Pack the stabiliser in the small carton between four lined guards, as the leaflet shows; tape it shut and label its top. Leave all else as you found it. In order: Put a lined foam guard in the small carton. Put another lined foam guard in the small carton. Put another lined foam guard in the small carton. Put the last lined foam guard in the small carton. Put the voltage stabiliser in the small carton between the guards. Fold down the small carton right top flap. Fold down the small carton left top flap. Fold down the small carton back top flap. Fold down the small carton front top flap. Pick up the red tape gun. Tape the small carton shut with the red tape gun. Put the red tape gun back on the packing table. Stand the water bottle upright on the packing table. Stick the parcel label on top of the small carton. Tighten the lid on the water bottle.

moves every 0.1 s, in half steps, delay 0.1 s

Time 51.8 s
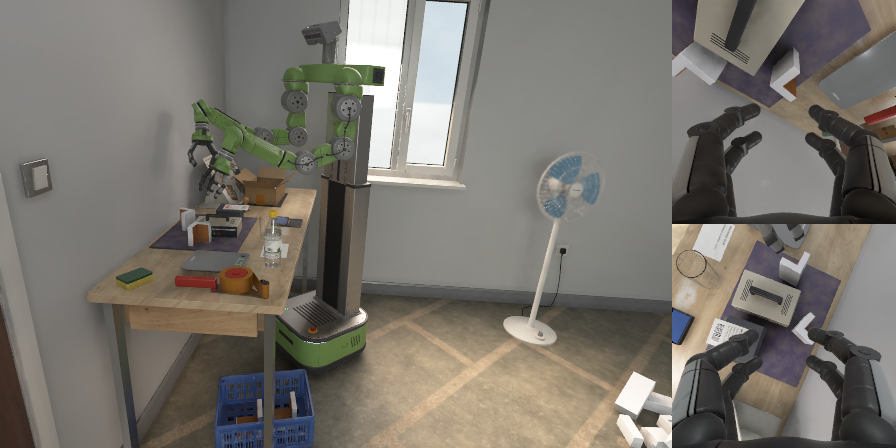C519 R354596693511590458410492458053t518465647i518534647m482534647r482465647e412569748 L376614640462588471565503424053t518535647i518466647m482466647r482535647e471584677

R490520496 L502514501
R479544489 L502530501
R464570482 L501544503
R453586480 L500546504
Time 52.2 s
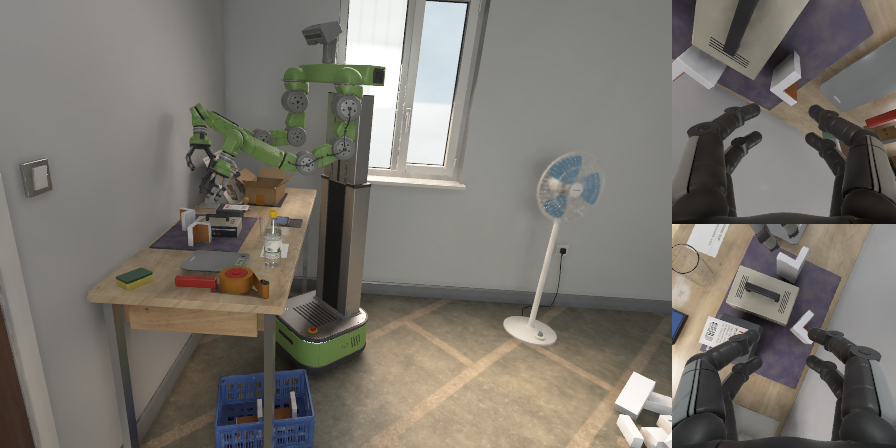C519 R349604691512590458410492458053t518465647i518534647m482534647r482465647e409573746 L376619641462588471565503424053t518535647i518466647m482466647r482535647e472586677

R448594481 L501542506
R452590482 L501530506
R464570486 L502516504
R476548490 L504504500
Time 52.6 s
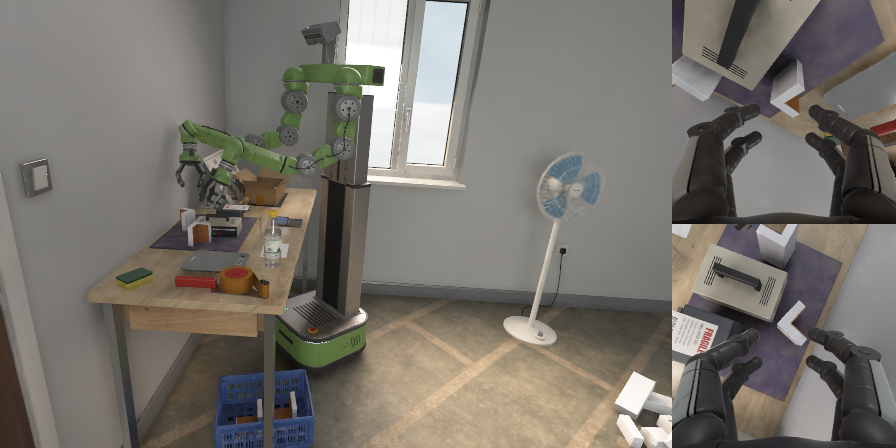C519 R340621687513590459410493457053t518465647i518534647m482534647r482465647e403577744 L375626642462588471565503424053t518535647i518466647m482466647r482535647e473588678

R489524495
hold
R503498499
hold
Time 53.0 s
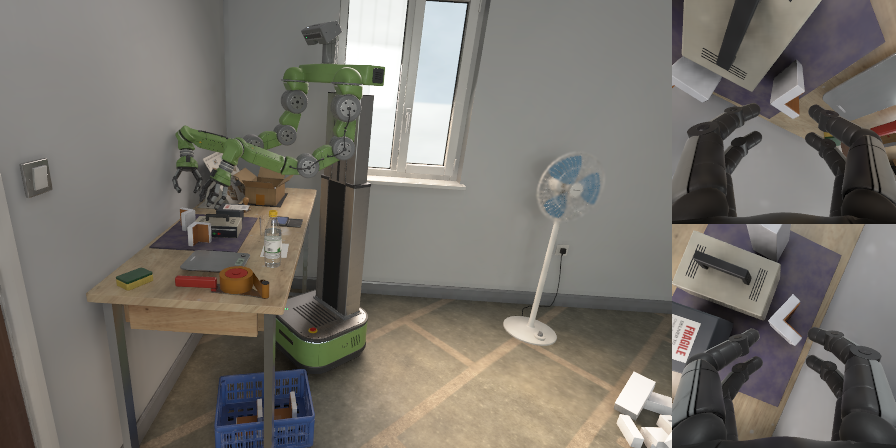C519 R337626686512590458410492458053t518465647i518534647m482534647r482465647e400579743 L376626642462588471565503424053t518535647i518466647m482466647r482535647e473588678

hold
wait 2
R504498498 L503500499
hold
L503498499
